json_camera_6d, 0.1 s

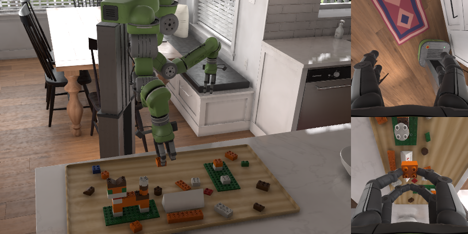R -31 145 1398, 12 87 49, -28 -44 85, 24, tips 19 -19 145, 18 21 146, -18 6 140, -18 -4 140. L 202 -179 2352, -3 89 46, -20 44 -87, 126, tips 18 74 147, 18 -74 147, -18 -74 147, -18 74 147. Base. Camera 982, 3 -89 -46
{"right": {"position": [-0.031, 0.145, 1.398], "rotation": [-0.952, 0.239, -0.189, -0.280, -0.440, 0.853], "gripper": 0.024, "thumb": [0.019, -0.019, 0.145], "index": [0.018, 0.021, 0.146], "middle": [-0.018, 0.006, 0.140], "ring": [-0.018, -0.004, 0.140]}, "left": {"position": [0.202, -0.179, 2.352], "rotation": [0.979, 0.122, -0.165, -0.203, 0.444, -0.873], "gripper": 0.126, "thumb": [0.018, 0.074, 0.147], "index": [0.018, -0.074, 0.147], "middle": [-0.018, -0.074, 0.147], "ring": [-0.018, 0.074, 0.147]}, "base": [0.000, 0.000, 0.000]}

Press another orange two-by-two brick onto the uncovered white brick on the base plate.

{"right": {"position": [0.026, 0.156, 1.433], "rotation": [-0.953, 0.244, -0.178, -0.273, -0.446, 0.852], "gripper": 0.010, "thumb": [0.019, 0.015, 0.126], "index": [0.018, -0.027, 0.115], "middle": [-0.018, -0.025, 0.119], "ring": [-0.018, 0.026, 0.120]}, "left": {"position": [0.202, -0.179, 2.352], "rotation": [0.979, 0.123, -0.165, -0.202, 0.442, -0.874], "gripper": 0.126, "thumb": [0.018, 0.074, 0.147], "index": [0.018, -0.074, 0.147], "middle": [-0.018, -0.074, 0.147], "ring": [-0.018, 0.074, 0.147]}, "base": [0.000, 0.000, 0.000]}
